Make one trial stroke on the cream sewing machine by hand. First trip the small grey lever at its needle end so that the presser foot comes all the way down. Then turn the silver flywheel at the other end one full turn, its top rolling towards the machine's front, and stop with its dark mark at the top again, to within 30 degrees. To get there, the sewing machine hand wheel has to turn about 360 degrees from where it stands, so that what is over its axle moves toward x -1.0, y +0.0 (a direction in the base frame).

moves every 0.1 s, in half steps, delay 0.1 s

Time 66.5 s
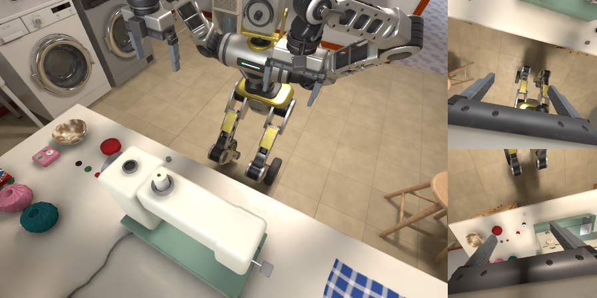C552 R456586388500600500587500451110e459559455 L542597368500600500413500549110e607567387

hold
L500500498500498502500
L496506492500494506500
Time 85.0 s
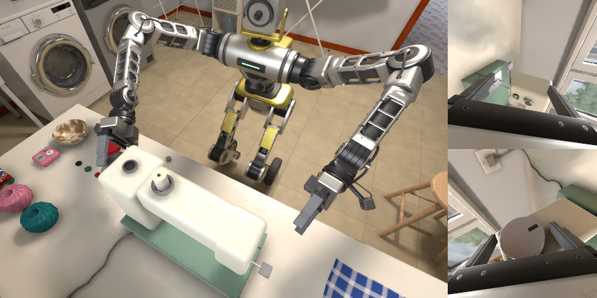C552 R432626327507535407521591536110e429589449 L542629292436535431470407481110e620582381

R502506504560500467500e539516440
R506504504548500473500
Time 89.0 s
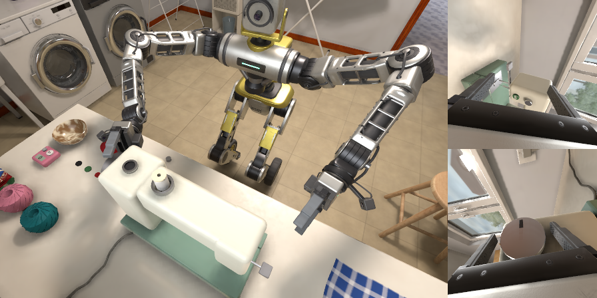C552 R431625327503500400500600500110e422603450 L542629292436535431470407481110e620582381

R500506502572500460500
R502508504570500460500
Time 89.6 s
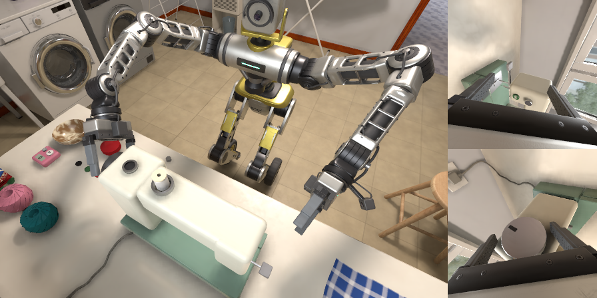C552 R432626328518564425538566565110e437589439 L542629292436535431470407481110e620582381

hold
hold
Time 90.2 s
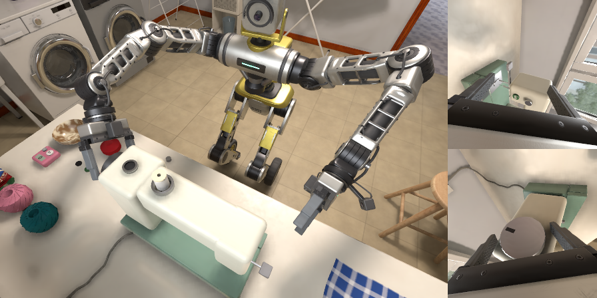C552 R432627328522570433542555572102e440592434 L542629292436535431470407481110e620582381

hold
R500502500498500502500
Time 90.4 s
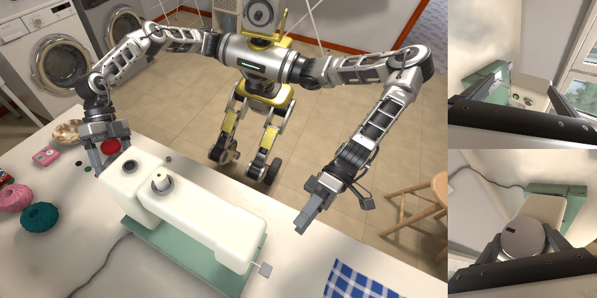C552 R432627328522571433542556572084e440592434 L542629292436535431470407481110e620582381

R498502498483500509500e472492531
R496500498469500518500
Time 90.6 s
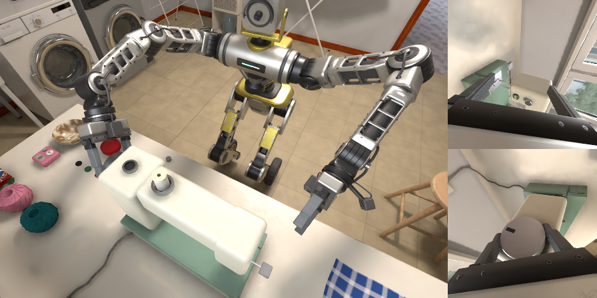C552 R432627328522570432541556572084e440592435 L542629292436535431470407481110e620582381

R496500496452500529500e446494565
R496498496438500537500
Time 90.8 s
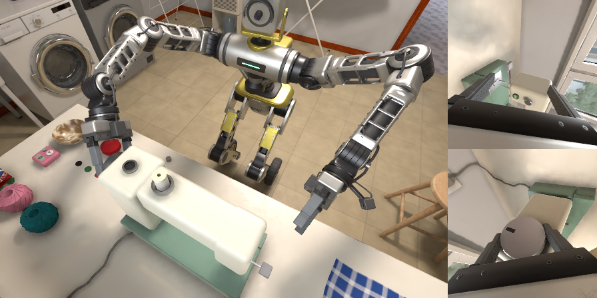C552 R432626328517563425537567565084e435590440 L542629292436534431470407481110e620582381

R496498496432500538500
R498496496432498538500e477518521
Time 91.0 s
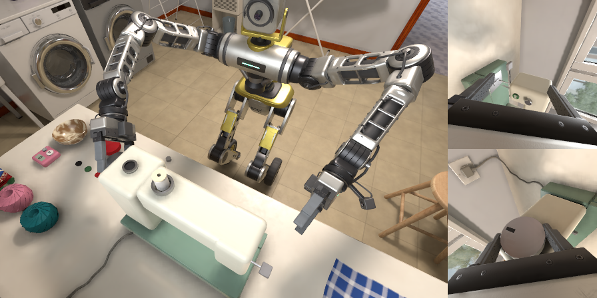C552 R432626328510546412527584547084e430590447 L542629292436534431470407481110e620582381

R500496496430498540500e466564506
R498496496430500540500e458606500
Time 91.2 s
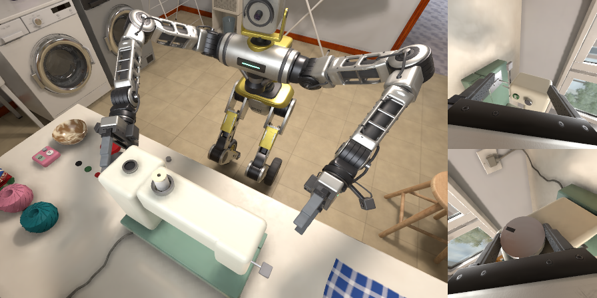C552 R432625327505523403514596524084e428591450 L542629292436535431470407481110e620582381

R498496498430502540500
R498496498432502540500
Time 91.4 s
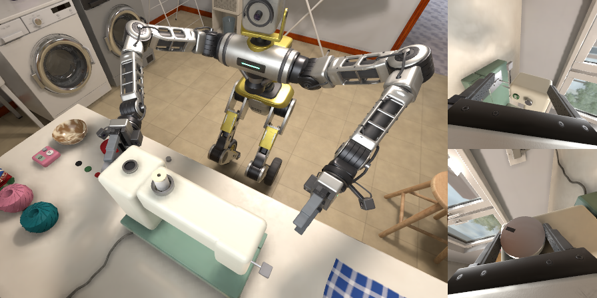C552 R432625327504497400498600497084e423602450 L542629292436535431470407481110e620582381

R500496500442502533500e514568459
R500498500457502526500
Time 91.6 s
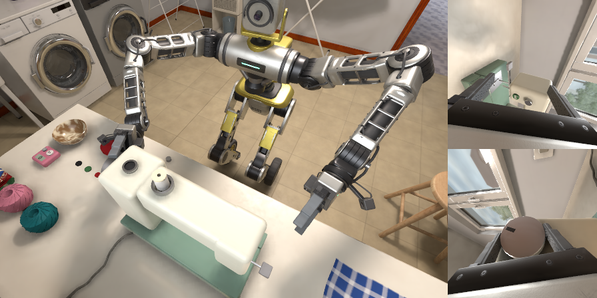C552 R432624328506472404484594472084e422613447 L542629292436535431470407481110e620582381

R500500500475502515500
hold
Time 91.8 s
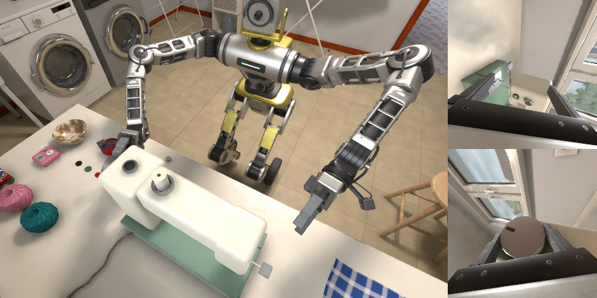C552 R432623328510457410475586456084e424618443 L542629292436535431470407481110e620582381

hold
R498502498500502500526
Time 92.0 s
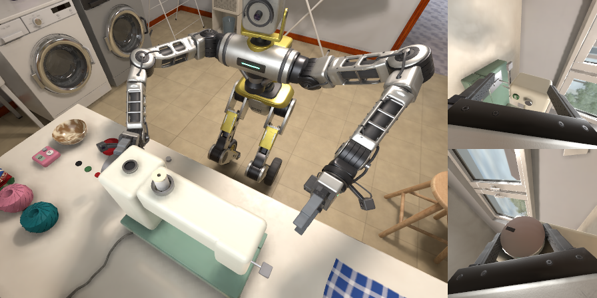C552 R432623328511454412473584453084e425619442 L542629292436535431470407481110e620582381

hold
hold
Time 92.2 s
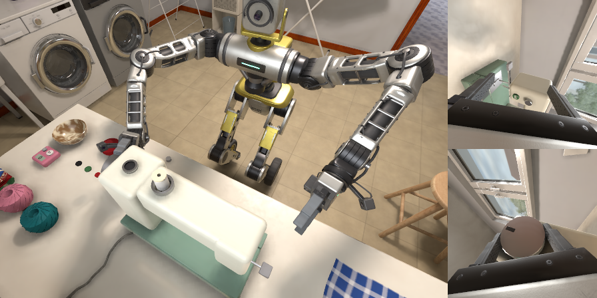C552 R432623328511454412473584453085e425619442 L542629292436535431470407481110e620582381

hold
R500500502
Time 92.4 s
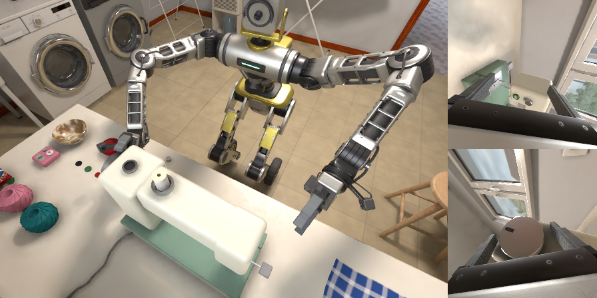C552 R432624327510454412473584453110e425619442 L542629292436535431470407481110e620582381

R497506512506500496500
R494510528512500493500
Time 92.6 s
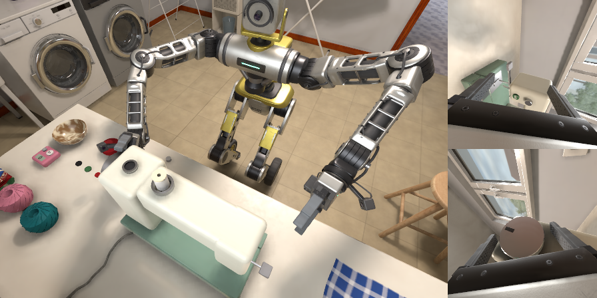C552 R432624328510454412473584453110e425619442 L542629292436535431470407481110e620582381

R490514542519500489500
R489516551525500485500
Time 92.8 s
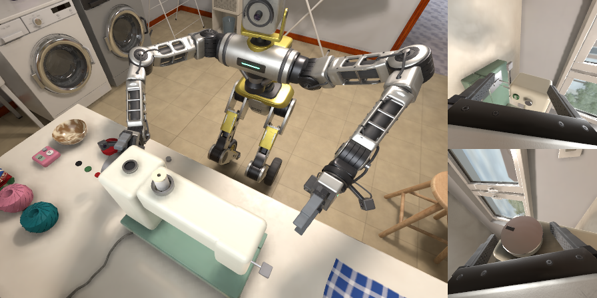C552 R431625330509457410475587457110e423618445 L542629292436535431470407481110e620582381

R489514557527500483500
R491508560527500485500e470482578
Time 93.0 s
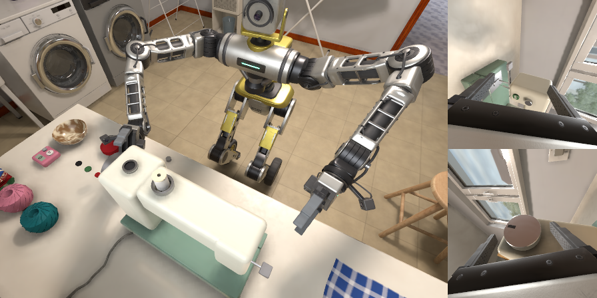C552 R430627336506465406480591465110e419615452 L542629292436535431470407481110e620582381

R495504550523498489500e478486565
R498500538517498491500e487486547
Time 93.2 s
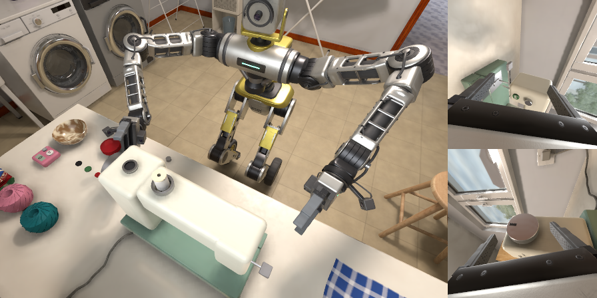C552 R429628342504475403485596474110e415613461 L542629292436535431470407481110e620582381

R497500524510500493500e492494532
R497500514e495500520
